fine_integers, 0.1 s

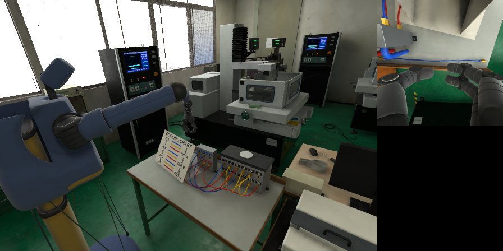R 920 -99 1091, 0 0 -100, -12 99 0, 25, tips 0 -25 159, 15 23 160, -15 23 160. Base. Camera -9 -1223 1787, 58 71 -40, 75 -66 -7
91957,-9937,109083,1922,-31326,-24,2538,0,-2483,15855,1517,2324,15973,-1517,2286,15999,0,0,0

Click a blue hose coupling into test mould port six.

92331,-4537,107332,1940,-31379,-58,2521,0,-2461,15842,1517,2349,15951,-1517,2276,16007,3,-1,-2
